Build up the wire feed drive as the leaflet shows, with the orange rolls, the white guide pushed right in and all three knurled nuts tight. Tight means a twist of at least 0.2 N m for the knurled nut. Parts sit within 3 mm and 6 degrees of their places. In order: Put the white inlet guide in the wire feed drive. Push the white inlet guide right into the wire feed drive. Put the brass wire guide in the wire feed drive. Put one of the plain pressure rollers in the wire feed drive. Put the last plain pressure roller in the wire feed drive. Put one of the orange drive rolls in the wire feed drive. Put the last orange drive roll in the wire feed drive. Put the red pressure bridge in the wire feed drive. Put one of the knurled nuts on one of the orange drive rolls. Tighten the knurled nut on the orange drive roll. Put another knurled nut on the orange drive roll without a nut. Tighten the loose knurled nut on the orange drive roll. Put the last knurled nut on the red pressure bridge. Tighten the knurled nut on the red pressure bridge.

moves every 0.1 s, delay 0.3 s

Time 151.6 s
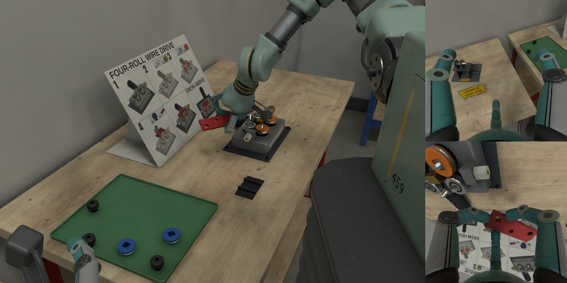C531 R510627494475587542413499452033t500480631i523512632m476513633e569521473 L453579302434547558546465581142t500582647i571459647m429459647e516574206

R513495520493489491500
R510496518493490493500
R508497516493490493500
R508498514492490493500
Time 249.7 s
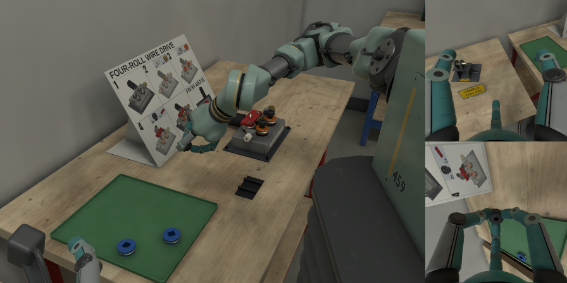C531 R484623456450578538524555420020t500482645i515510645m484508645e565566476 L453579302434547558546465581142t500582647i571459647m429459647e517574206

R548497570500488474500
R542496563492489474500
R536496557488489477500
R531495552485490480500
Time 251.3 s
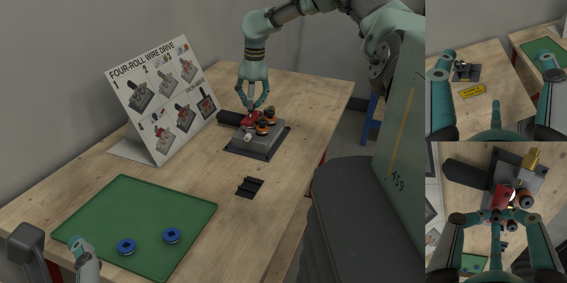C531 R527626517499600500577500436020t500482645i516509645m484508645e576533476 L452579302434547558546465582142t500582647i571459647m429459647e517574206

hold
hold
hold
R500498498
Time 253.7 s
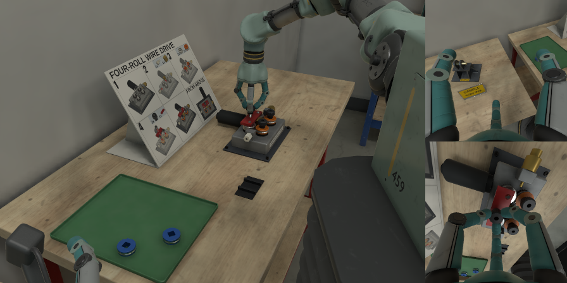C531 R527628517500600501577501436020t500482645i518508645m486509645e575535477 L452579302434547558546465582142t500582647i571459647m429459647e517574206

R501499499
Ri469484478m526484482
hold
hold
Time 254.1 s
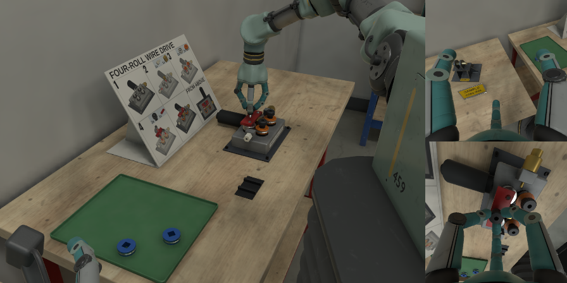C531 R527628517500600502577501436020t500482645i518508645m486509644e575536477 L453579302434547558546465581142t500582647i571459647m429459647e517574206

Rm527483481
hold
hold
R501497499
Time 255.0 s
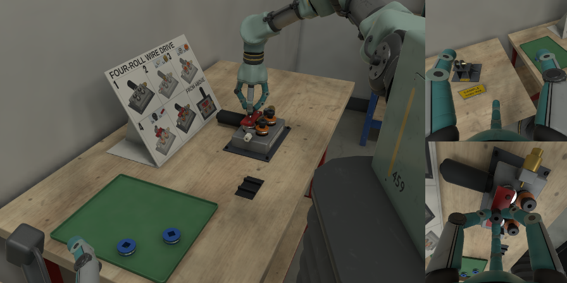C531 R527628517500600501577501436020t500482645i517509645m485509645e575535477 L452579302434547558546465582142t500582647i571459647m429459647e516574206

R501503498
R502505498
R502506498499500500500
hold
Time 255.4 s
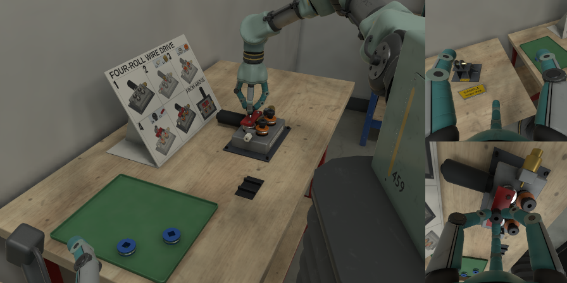C531 R527628517500600502577501436020t500482645i517509645m485509645e575535477 L452579302434547558546465582142t500582647i571459647m429459647e517574206

R501498499500500500500
R501498499500500500500
hold
hold
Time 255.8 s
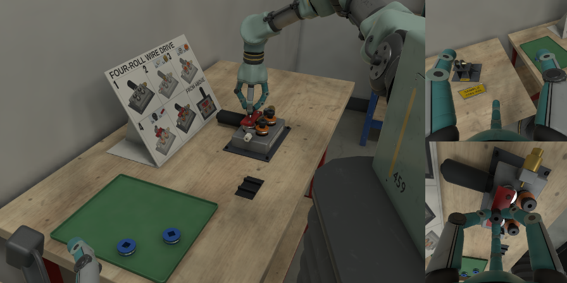C531 R527629516500600501577501436020t500482645i517509645m485508645e575536477 L453579302434547558546465581142t500582647i571459647m429459647e516574206

hold
hold
R501497499500523500500
R501499500500547500500
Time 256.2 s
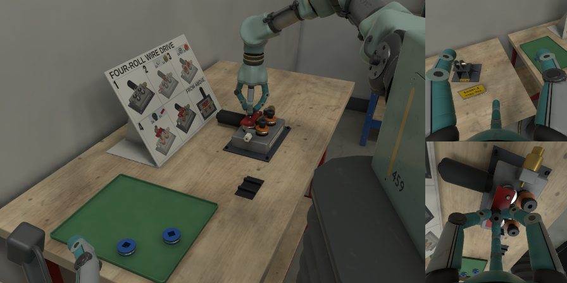C531 R527629517500600501577501436020t500482645i516509645m485509645e575536477 L452579302434547558546465582142t500582647i571459647m429459647e516574206

R501499500500568500500
R501499500500578500500
R500499501500581501500
R501499501500582501500i470483477m528484479e489494499
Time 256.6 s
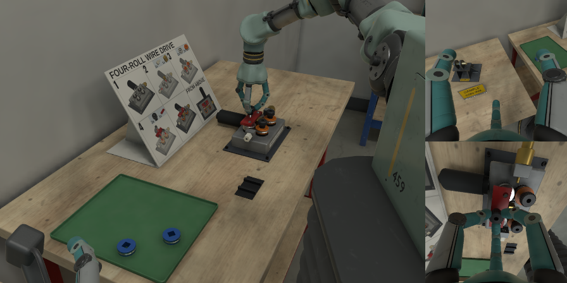C531 R527628517501600501559501419020t500482645i516509645m485509645e575535477 L452579302434547558546465582142t500582647i571459647m429459647e517574206

R501499501500583500500
R501499501500583500500
R501499501500583500500e484491498
R502499501500583500500
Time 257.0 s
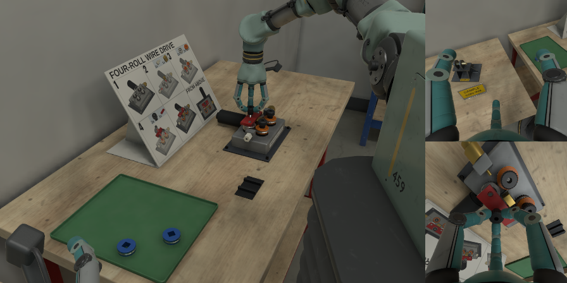C531 R527628517501600501479501402020t500482645i516509645m485509645e573534477 L453579302434547558546465582142t500582647i571459647m429459647e516574206

R502499501500582500500
R503499500501582500500
R503499500501581500500e487491497
R503499499501580500500e492494498
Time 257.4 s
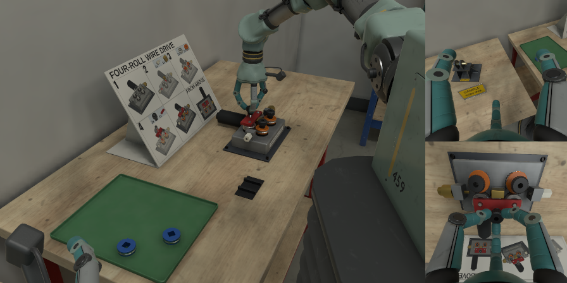C531 R527628517501600499412501453020t500482645i516509645m485509645e569531476 L452579302434547558546465582142t500582647i571459647m429459647e516574206

R503499499500580500500e496498499
R503500498500579500500e499500500
R503500498500579500500e499500500
R503500497500579500500e500499500
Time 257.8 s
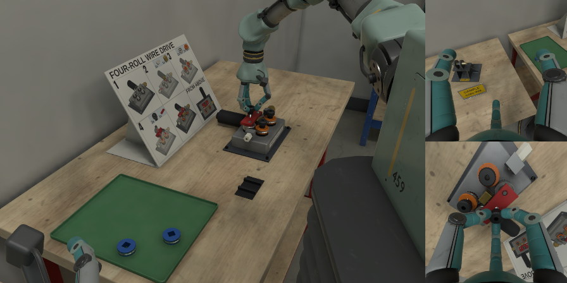C531 R527628518501600499406501534020t500482645i516509645m485508645e565528475 L452579302434547558546465582142t500582647i571459647m429459647e516574206

R502500497500579500500e499498499
R502500497500578500500e498498499
R502500497500578500500e498498499
R502500497500578500500e496496498
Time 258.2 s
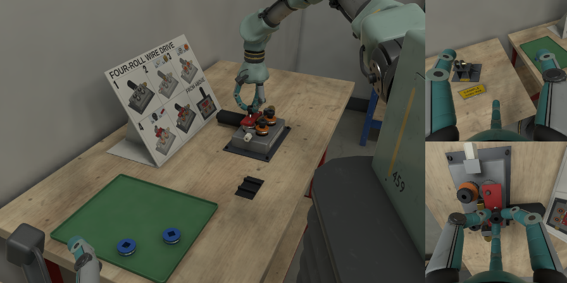C531 R528628518500600499462501592020t500482645i516509645m485509645e565527475 L453579302434547558546465581142t500582647i571459647m429459647e516574206

R501500497500579500500e495496498
R501500497500579500500e493496498
R500500497500579500500e493496498
R500500497500579500500e493497498
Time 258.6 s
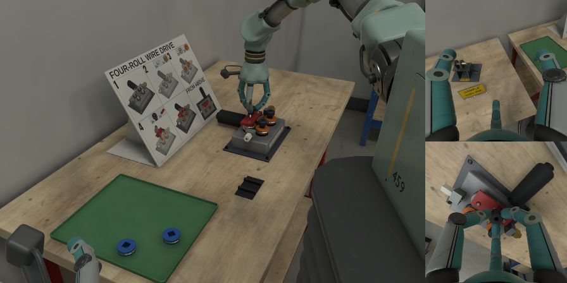C531 R528628517499600499541501591020t500482645i516509645m485509645e564526475 L452579302434547558546465582142t500582647i571459647m429459647e516574206

R500500498500570500500t500514493i481489488m518489489
R500500498500550500500t500502499i496498499m503498499e495499499
Rt500499500i501500500m499501500
Rt500498500i502501500m498501500
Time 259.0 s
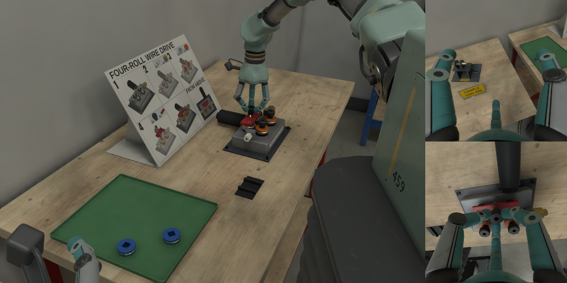C531 R527628517499600500595501532020t500482645i516509645m485508645e562524474 L452579302434547558546465582142t500582647i571459647m429459647e516574206

R502498499501495500500t500497500i503501500m498502500e507504502
R502498499500470500500t500497500i503501500m497502500
R502498500500446500500t500497500i502501500
R501498501500429500500i502502500m496502500
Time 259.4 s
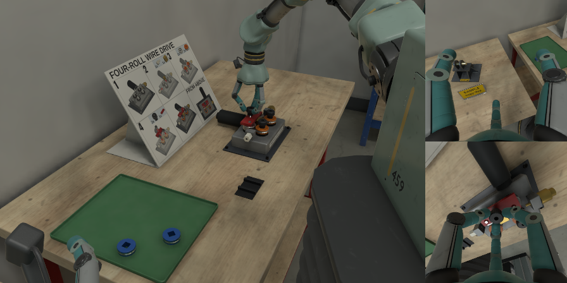C531 R527628517499600500600501499025t500479645i519510645m482510646e561524474 L452579302434547558546465582142t500582647i571459647m429459647e517574206

R501498501500421501500t500497501i502502501m496502501
R501498500500419501500t500497501i502502501
R501498499500418500500i502501501m498502501
R501499499501417500500m499501500
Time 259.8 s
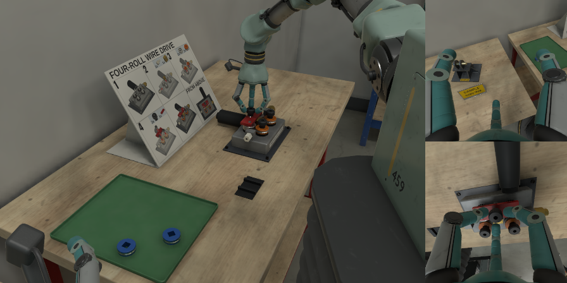C531 R527628517499600500587501549032t500476645i521512645m479512646e567527475 L452579302434547558546465581142t500582647i571459647m429459647e517574206

R501499499501417500500i501501500
R501499499500417500500t500499500
R501498499500417500500
R501498499500417500500
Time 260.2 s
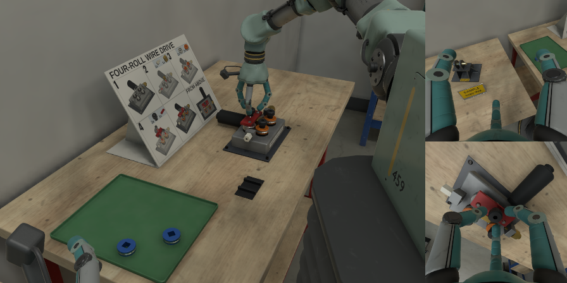C531 R527628517499600499520501598037t500473646i523513646m477513647e572532476 L452579302434547558546465581142t500582647i571459647m429459647e517574206

R501498499500417500500
R501498499500416500500
R501499498500416500500
R501498499500416500500
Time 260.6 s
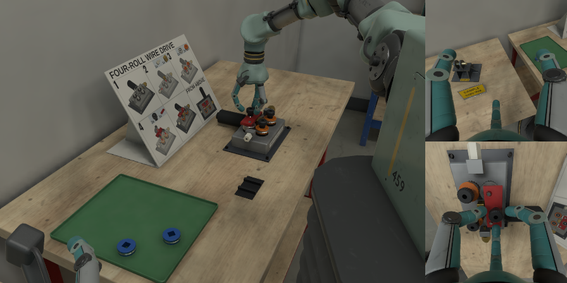C531 R527628517500600499438501579038t500473646i523514646m477513646e575536477 L452579302434547558546465582142t500582647i571459647m429459647e517574206

R501498499500417500500
R501498499500417500500
R501498499500417500500
R501499498500417500500
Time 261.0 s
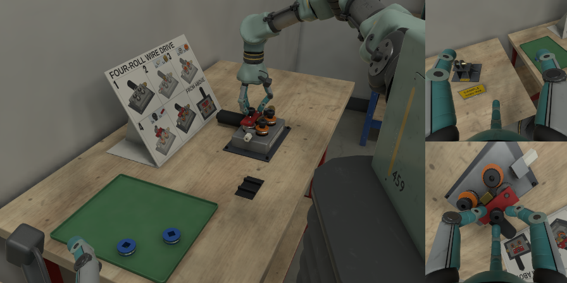C531 R527628517501600499400501503038t500473646i523514646m477513646e576538477 L452579302434547558546465582142t500582647i571459647m429459647e517574206

R501498498500417500500
R501499498500417500500
R501498498500417500500
R501499498500417500500
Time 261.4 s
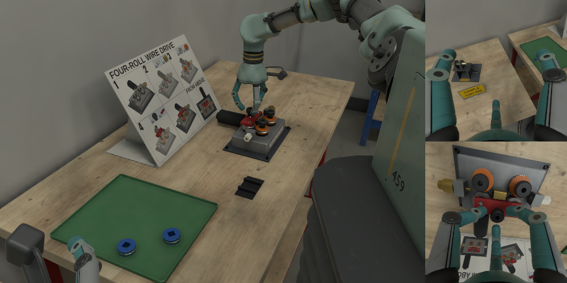C531 R527628517501600500433501426038t500473646i523514646m477513646e577539477 L452579302434547558546465582142t500582647i571459647m429459647e517574206

R501498499500417500500
R501498499500416501500
R501498499500425501500
R501498499500448500500
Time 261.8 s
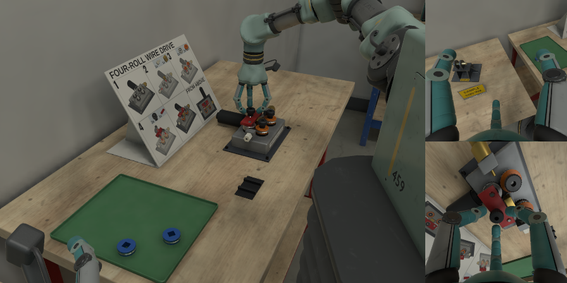C531 R527628517501600501513501401038t500473646i523514646m477513646e578540477 L452579302434547558546465582142t500582647i571459647m429459647e517574206

R501498499500471500500
hold
hold
hold
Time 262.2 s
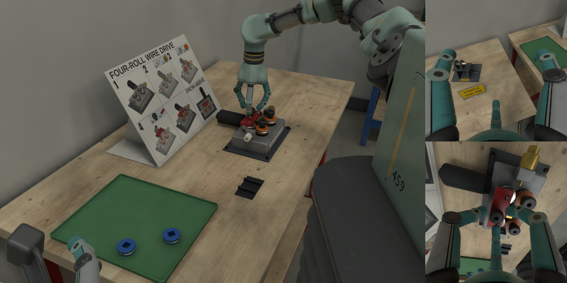C531 R527628517500600501575501434038t500473646i523514646m477513646e579540477 L452579302434547558546465582142t500582647i571459647m429459647e517574206

hold
R501498499500504500500t500506500i496498500m504498500
R501498499500507500500t500509500
R501498499500510500500t500504500i496498500m504498500
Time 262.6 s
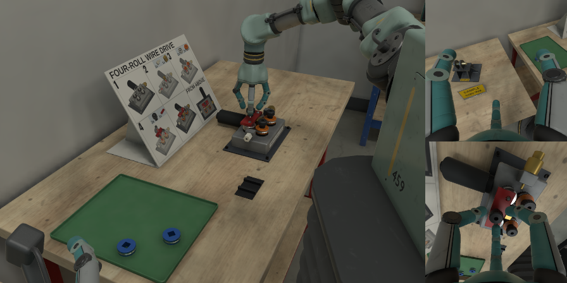C531 R527628517500600501579500439038t500473646i523514646m477513646e579541477 L452579302434547558546465582142t500582647i571459647m429459647e517574206

R501499499501514500500t500504500i496497500m504498500
R501499499501532500500t500502500i496497500m504498500
R502498499501552500500t500499500i500499500m501499500
R502498499500569500500t500506497i492495496m509494495
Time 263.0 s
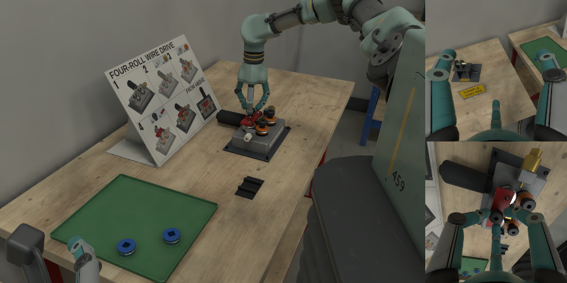C531 R527628517500600501575500434029t500479646i520512646m480512647e579541477 L452579302434547558546465582142t500582647i571459647m429459647e517574206

R501498499500577501500t500513494i483491491m517489490
R501499499500581500500t500520490i476487484m525484483
R501498500500582500500t500522487i472485480m528482479
R501498499500583500500t500522487i471485479m529481478
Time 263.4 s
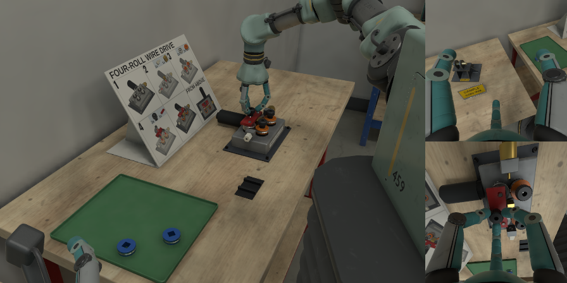C531 R527628517501600501533500406023t500481646i517509646m483511646e578540477 L452579302434547558546465582142t500582647i571459647m429459647e517574206

R501497499500583500500m528481479
R501497499501583500500
R500497500501583500500t500522487
R500497500501583500500
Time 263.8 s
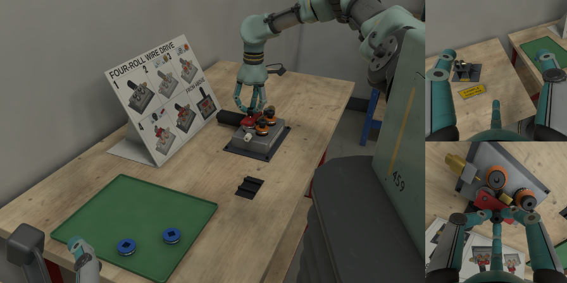C531 R527629517501600500451501413020t500483645i516508645m484511645e577540477 L452579302434547558546465582142t500582647i571459647m429459647e517574206

R500497500500583500500
R501497500500583501500i470485478
R501497501500583501500
R501497501501583500500
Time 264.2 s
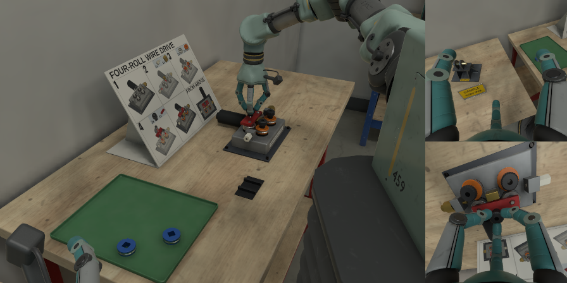C531 R527629517501600499402501481020t500483645i517508645m485511645e576539477 L453579302434547558546465582142t500582647i571459647m429459647e517574206

R501497501500583500500
R501497501500583500500
R501497501501583500500i470487479m527481479
R501497501501582500500
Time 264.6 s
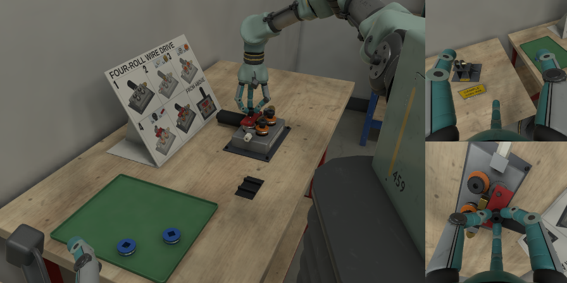C531 R527629517500600499421501562020t500483645i517508645m485511645e575537477 L452579302434547558546465582142t500582647i571459647m429459647e517574206

R501497501501582500500
R502497501501583500500
R502497501500583500500
R502497500500583500500
